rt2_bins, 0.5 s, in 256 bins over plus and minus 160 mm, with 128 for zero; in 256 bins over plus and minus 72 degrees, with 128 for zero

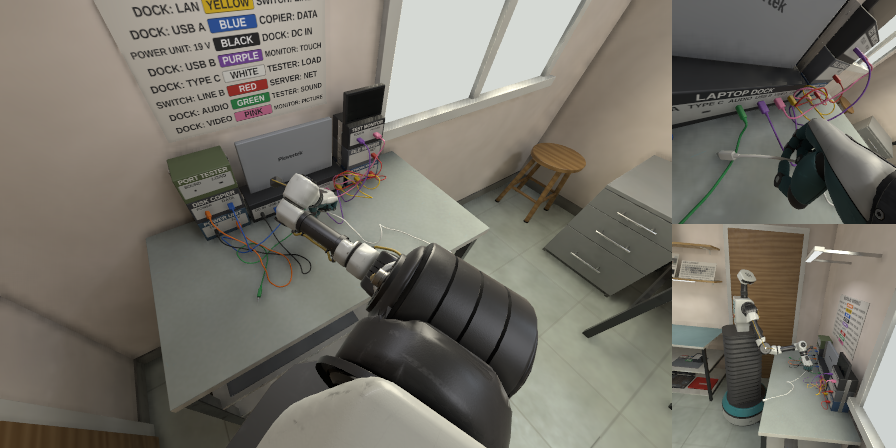R 417 -545 854, 0 0 -100, 10 -99 0, 0, tips 18 39 104, 20 51 106, 6 45 63, -10 43 56, -22 42 51. Base. Head -56 48. Camera 41 -71 1496, 36 -55 -75, -83 -56 1

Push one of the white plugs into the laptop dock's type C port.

0 76 139 124 128 128 128 255 128 128 128 128 128 128 128 128 128 128 128 128 128 128 128 128 128 128 128 128
